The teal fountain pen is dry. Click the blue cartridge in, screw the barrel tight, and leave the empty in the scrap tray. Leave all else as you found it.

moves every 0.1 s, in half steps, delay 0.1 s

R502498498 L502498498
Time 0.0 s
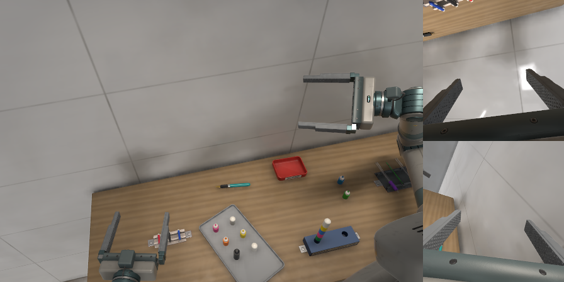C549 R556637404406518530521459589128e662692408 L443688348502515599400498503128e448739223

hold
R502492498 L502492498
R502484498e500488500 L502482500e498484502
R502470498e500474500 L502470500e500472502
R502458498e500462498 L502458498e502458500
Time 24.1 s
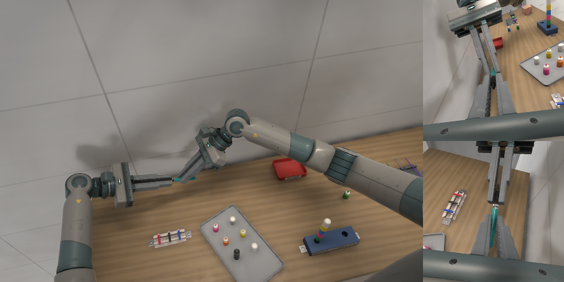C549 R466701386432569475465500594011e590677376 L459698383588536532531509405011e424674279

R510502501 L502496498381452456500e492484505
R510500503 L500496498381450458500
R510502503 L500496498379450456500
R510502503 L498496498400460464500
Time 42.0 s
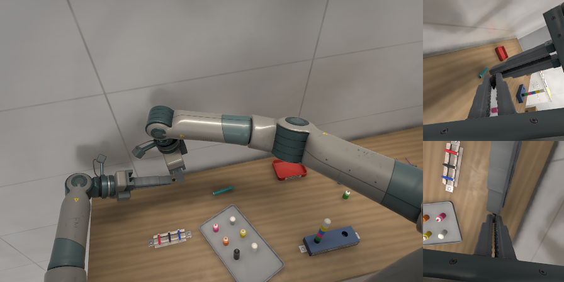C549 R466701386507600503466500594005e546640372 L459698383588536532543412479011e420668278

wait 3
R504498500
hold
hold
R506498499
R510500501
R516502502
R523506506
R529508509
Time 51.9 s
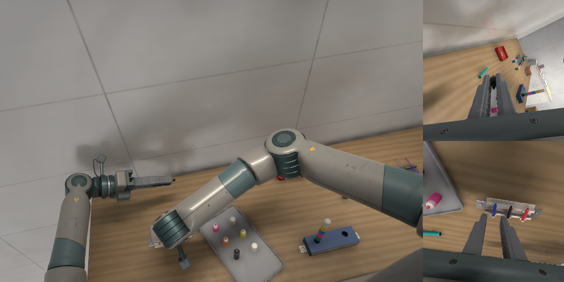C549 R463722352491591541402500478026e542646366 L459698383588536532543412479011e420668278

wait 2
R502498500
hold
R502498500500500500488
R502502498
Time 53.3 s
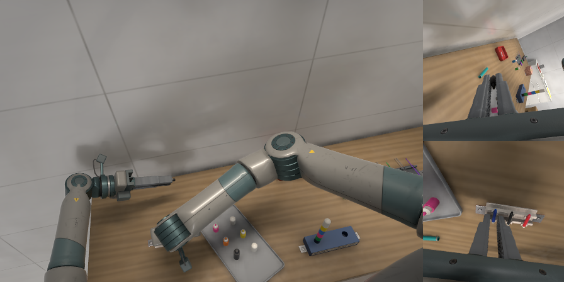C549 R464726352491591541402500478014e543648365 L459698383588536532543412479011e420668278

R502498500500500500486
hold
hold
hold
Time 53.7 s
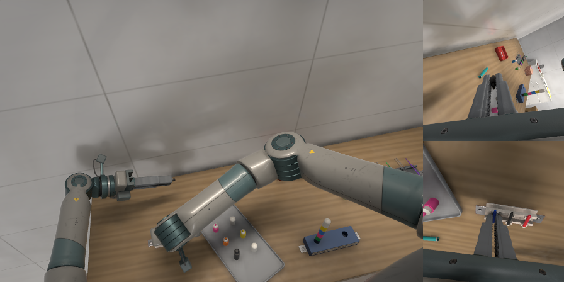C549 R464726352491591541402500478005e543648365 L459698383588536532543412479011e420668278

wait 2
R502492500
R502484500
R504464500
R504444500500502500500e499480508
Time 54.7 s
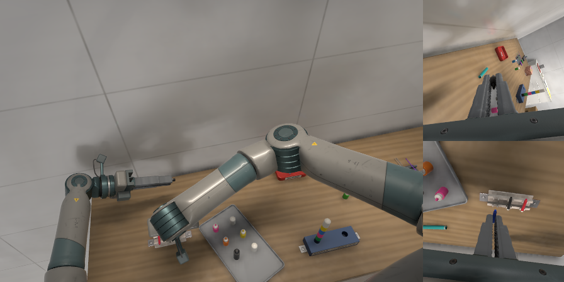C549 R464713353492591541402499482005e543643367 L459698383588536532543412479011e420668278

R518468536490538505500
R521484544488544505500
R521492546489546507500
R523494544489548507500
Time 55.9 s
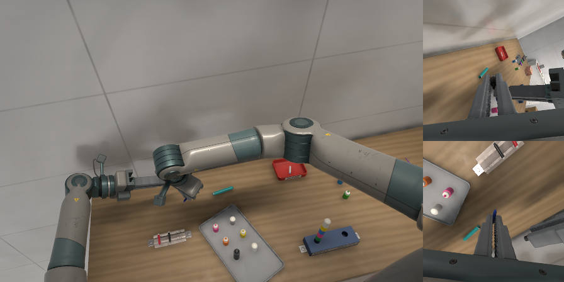C549 R473707374507597521419493558005e552644375 L459698383588536532543412479011e420668278

R521494544489548507500
R518494542489548507500
R518494542489546507500
R516494543489546507500
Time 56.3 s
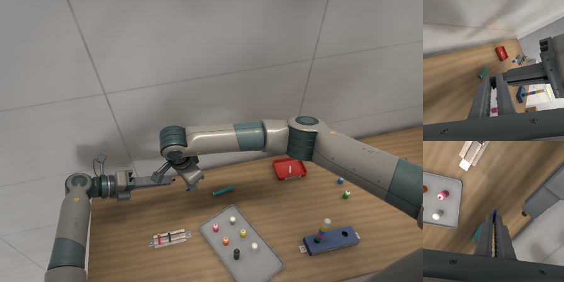C549 R476706382508599512439495579005e555645377 L459698383588536532543412479011e420668278

R512492537490542505500
R503490530492538505500
R490486517494528505500
R476482504496520504500
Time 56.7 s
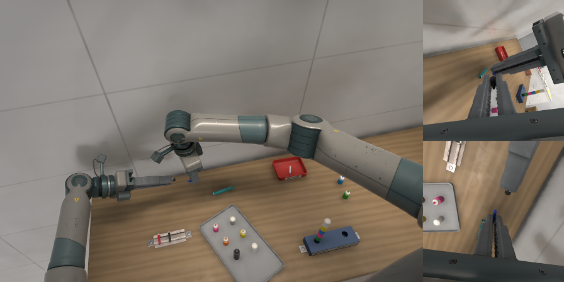C549 R477705388507600504460499592005e557645378 L459698383588536532543412479011e420668278

R469480493
R467482487
R473486489
R481488492
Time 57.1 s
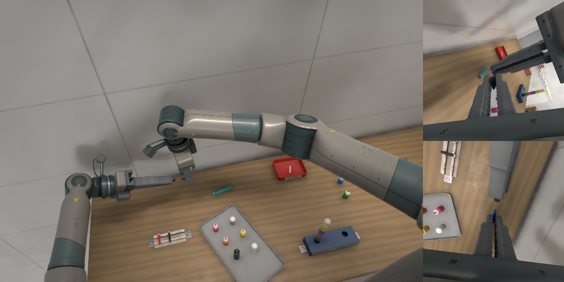C549 R472703388506600503466500594005e553643376 L459698383588536532543412479011e420668278

hold
hold
hold
R502498498
hold
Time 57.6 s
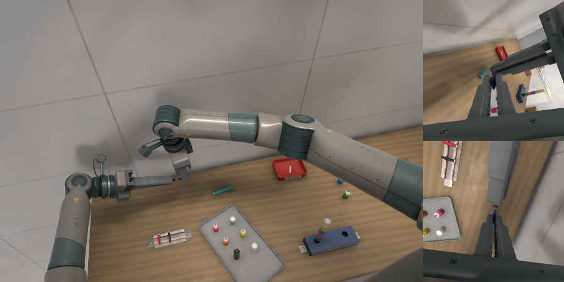C549 R470702387506600503466499594005e550641375 L459698383588536532543412479011e420668278

hold
R502496496
R500496496
R495494494
R493494495
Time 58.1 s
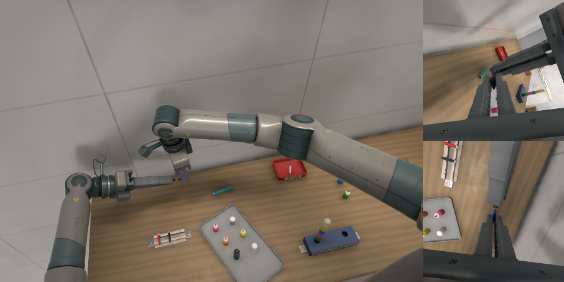C549 R469702387506600503466499594005e550641374 L459698383588536532543412479011e420668278

R491492493
R491492493
R491492495
R494494497
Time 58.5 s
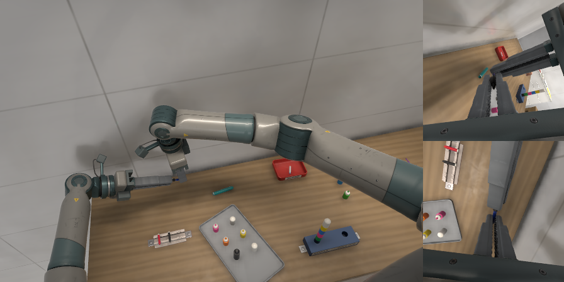C549 R468701386506600503466499594005e548640373 L459698383588536532543412479011e420668278

hold
hold
hold
R498494496 L506498499
R493492495 L508498501
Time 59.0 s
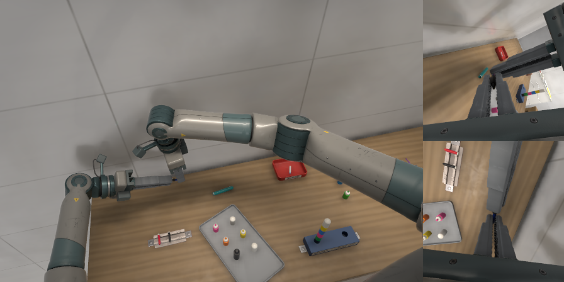C549 R466701386506600503466499594005e547639372 L459698383588536532543412479011e420668278

R489492493 L512500501
R489492493 L514502503
R487490491 L521504504
R485490489 L525506506
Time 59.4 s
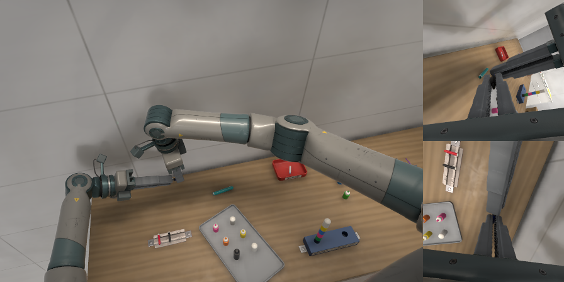C549 R465700385507600503466500594005e545638371 L459698383588536532544412479011e420668278

R483488488 L529506505
R480488486 L531506505
L531506505
R478486486
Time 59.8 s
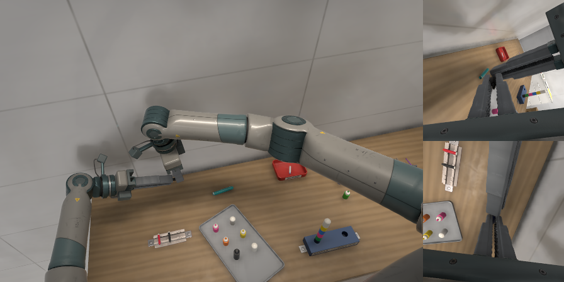C549 R465700386510599504467500594005e544638370 L459698384587536533544413479011e420669278

R478486486497498508500
R480486486
R484488486 L526504501
R489490487 L522502500
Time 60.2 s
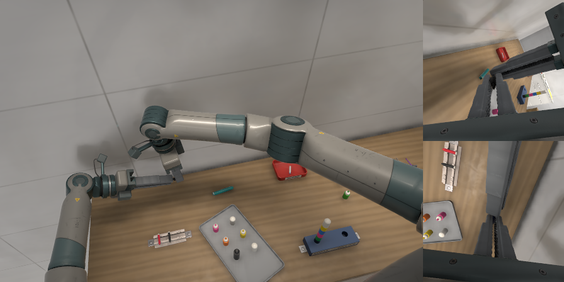C549 R465700386510599504467500594005e543637370 L459698384587536533544413480011e420668278

R493492491 L516500498
R497494492e506512501 L510498497
R501496494 L506498495e509508509
R504498496 L502496496
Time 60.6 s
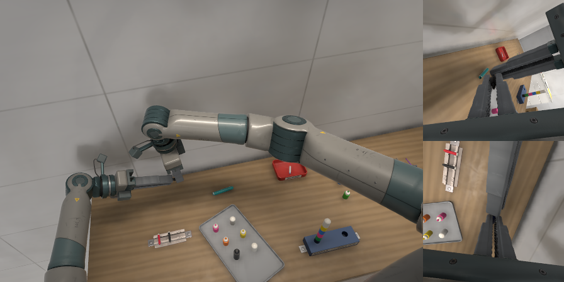C549 R465700385508600503466500594005e544638371 L459698383587536532544412479011e420668278

R508500499
R510500501
R512502503
hold
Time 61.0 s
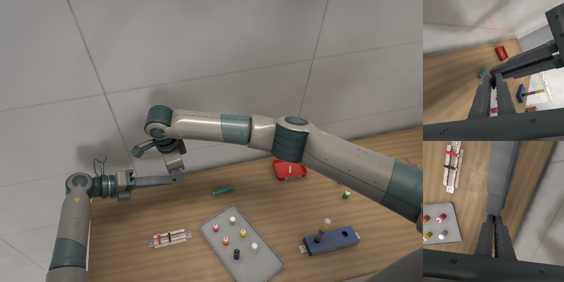C549 R465700385506600503466500594005e546640372 L459698383588536532543412479011e421669278

hold
R508500501
hold
hold
R508500501500500498519
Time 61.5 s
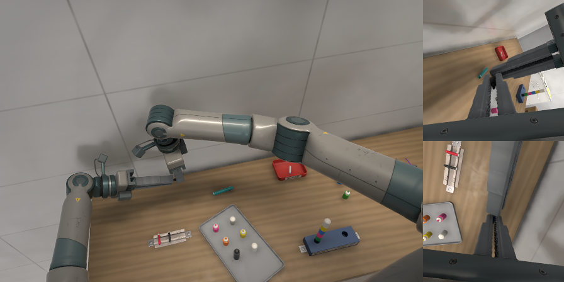C549 R466700385506600502466500594005e547640372 L459698383588536532543412479011e421669279

hold
hold
hold
R506498499500500500512
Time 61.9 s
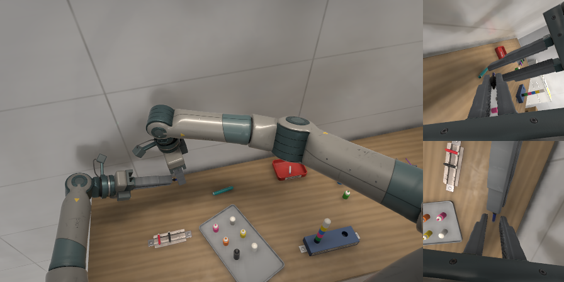C549 R466700386507600502466500594024e547640372 L459698383588536532543412479011e421669278

R510500501
R523502506
R535504510500500502500
R550508515498500504500
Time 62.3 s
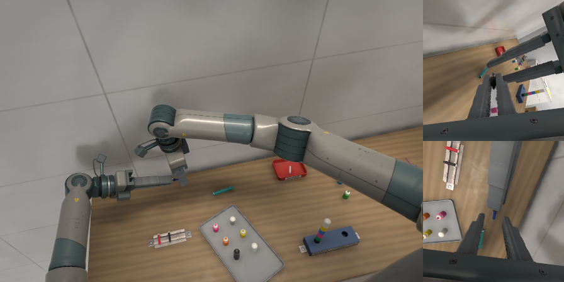C549 R468701386507600502466500594036e548640373 L459698383588536532543412479011e421669278

R560512516497500510500
R568518513494500517500
R569522509491500525500
R571526505487500531500
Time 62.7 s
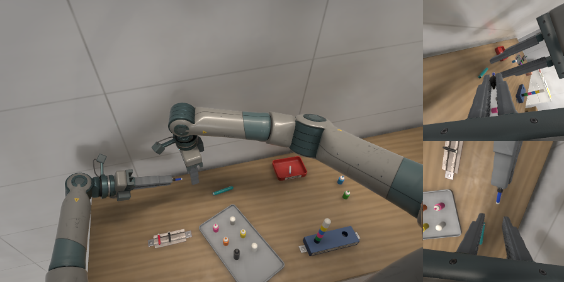C549 R478704389500600500466500594036e560646379 L459698383588536532543412479011e421669278

R571528503486500538500
R571528503484500540500
R569528503484500540500
R563534504486500538500e632574493
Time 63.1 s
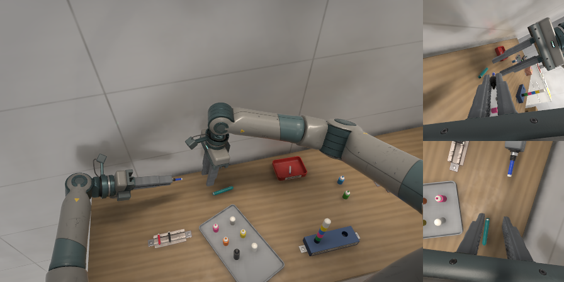C549 R489708390479597493466500594036e584657386 L459698383588536532543412479011e421669278

R553542503489500531500e611568483
R540552500492500523500
R524556500495500515500
R514554499
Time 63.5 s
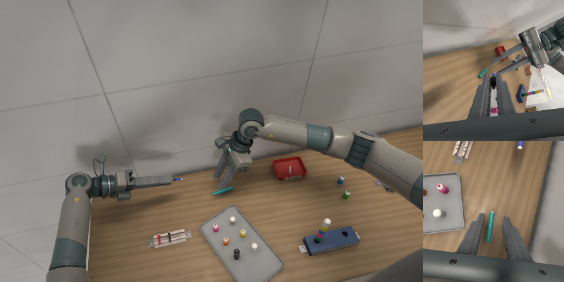C549 R497716390462592487466500594036e604668384 L459697383588536532543412479011e420669278

R506542499
R504526500
R502512500
R502504498
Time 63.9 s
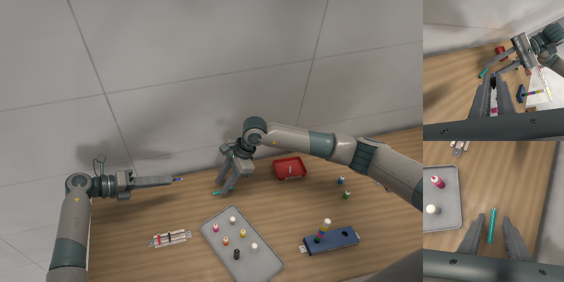C549 R498723391460591486466500594036e608673381 L459698383588536532543412479011e421669278

hold
hold
hold
R502506498498500500490
R502516498
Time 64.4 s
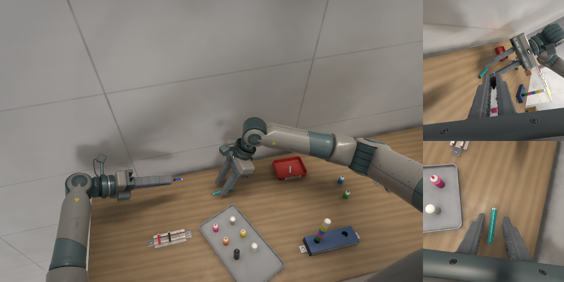C549 R498723390460591486466500594036e608673381 L459698383588536532543412479011e421669278

R500524498
R500528498
R500524498
R502518498
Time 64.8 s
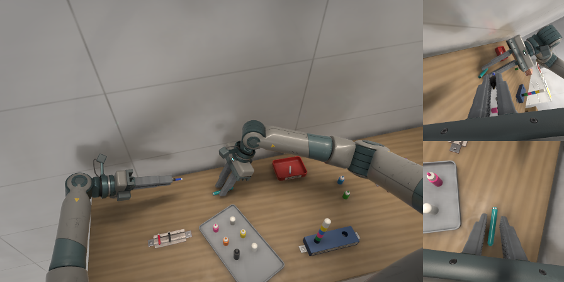C549 R498728390460591485466501594026e607675380 L459698383588536532543412479011e421669278

hold
hold
hold
R502498500502500500474
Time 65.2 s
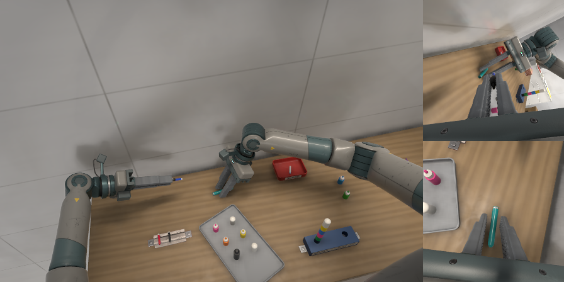C549 R498730390460591485466500594026e607676380 L459698383588536532543412479011e421669278

hold
hold
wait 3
R502492500
R502482500
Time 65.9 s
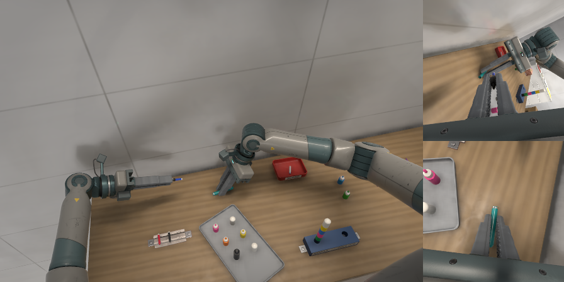C549 R498730390461591486466500594011e607675380 L459698383588536532543412479011e421669278

R502462500498500504500
R500440498497500506500
R494418499495500513500
R484408498494500517500
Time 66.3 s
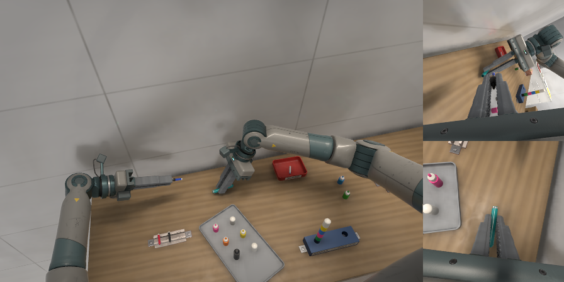C549 R498725390459590485466500594011e608674381 L459698383588536532543412479011e421669278

R468416499491500525500
R450432499487500531500
R434452501488500535500
R424468500488500535500
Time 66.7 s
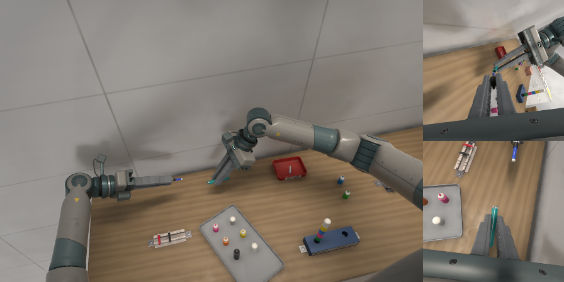C549 R493711390448584481466500594011e609672382 L459697383588536532543412479011e421669278

R425478498491500531500
R435482495492500523500
R451484491495500515500e462514486
R463484490
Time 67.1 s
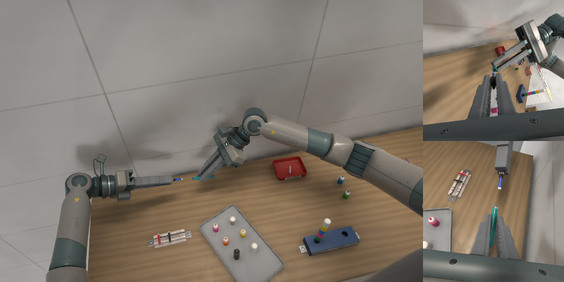C549 R481707390435572476466500594011e604675380 L459698383588536532543412479011e421669278

R477488490
R485492493
hold
hold
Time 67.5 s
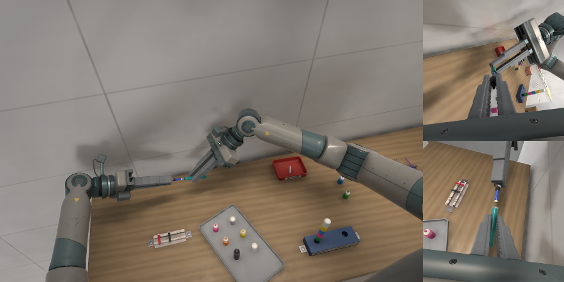C549 R475705389432569475466500594011e600676378 L459698383588536532543412479011e421669278

R502498498
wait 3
R502496498
R498492496
R493490495
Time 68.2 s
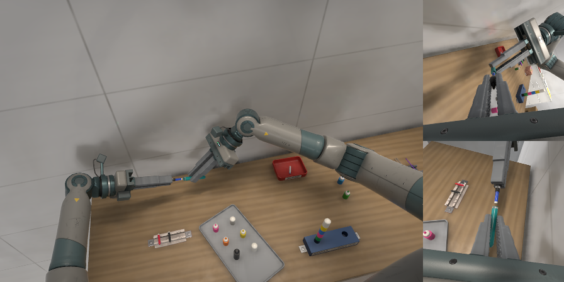C549 R474704389432569475466500594011e599676378 L459698383588536532543412479011e421669278

R489490493 L502498498506502503500
R487492493 L502498498540516514500
R485490491 L502498498577532528500
R485490493 L504498500604542538500
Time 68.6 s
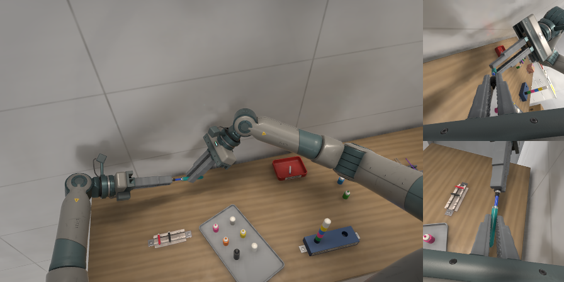C549 R472703388432569475465500594011e597675378 L459697383588536532546417467011e421669278

R485490493500502502500 L504498500615546543500
R485496493499502508500 L504498500619548544500
R485498493495500515500 L504496500621550544500
R487498493 L504498498621550544500
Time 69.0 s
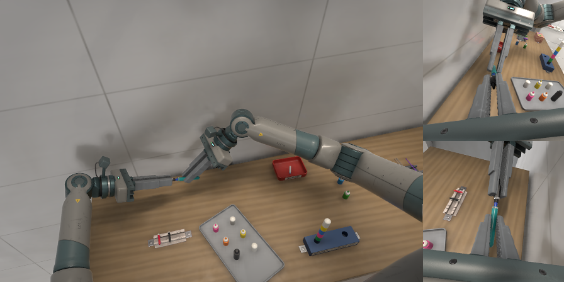C549 R469702387431568475466500594011e595675378 L459698383588536532543470415011e423672279

R489496495 L502498498615546543500
R491494493 L502498498581532530500
R491494495 L504498498538516514500
R496494496 L504496500477490492500e505500510
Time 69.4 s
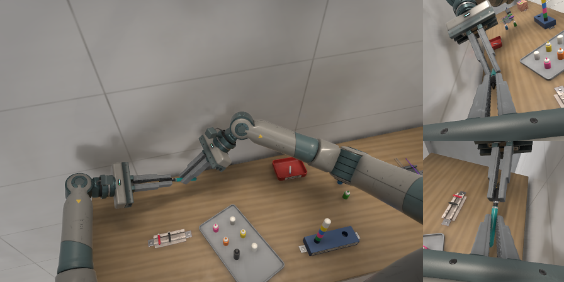C549 R467702386428564474466500594011e595677377 L459698383588536532521531407011e425674279

R500494498 L504496500427470473500
R504494500 L502496500396458462500
R504494500 L502498500383452456500
R504494500 L502498498381450456500
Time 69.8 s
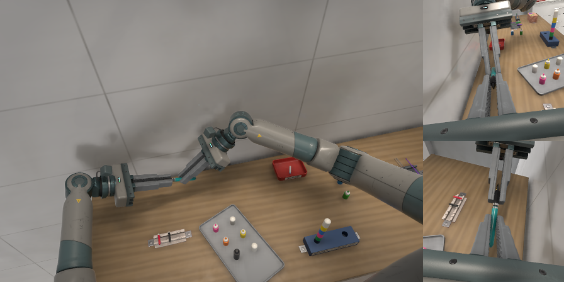C549 R467702386428564473466501594012e594677377 L459697383588536532537491408011e424674279

R504492500 L502500498379450456500
R504494498506500495500 L502498498379450456500
R504494500507500489500 L502498498383454460500e491482509
R502496500507500489500 L502498498417468470500
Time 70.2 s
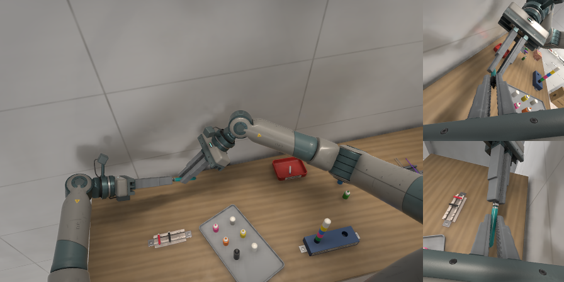C549 R467701386429566474466501594012e594676377 L459698383588535533548427451011e421671278

L502498498454484485500
hold
hold
hold
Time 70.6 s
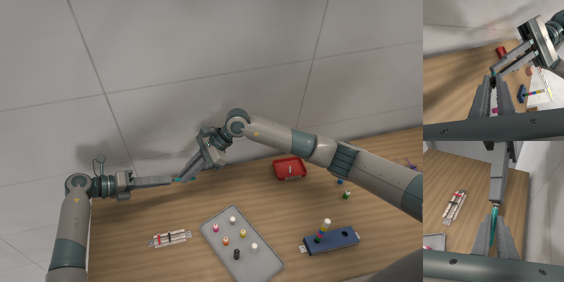C549 R467701386432569475466501594011e592674378 L459698383587536533544413479011e420669278

hold
L504498498540516514500
L504498498579534528500
L504498498609546539500
L504498498619550544500
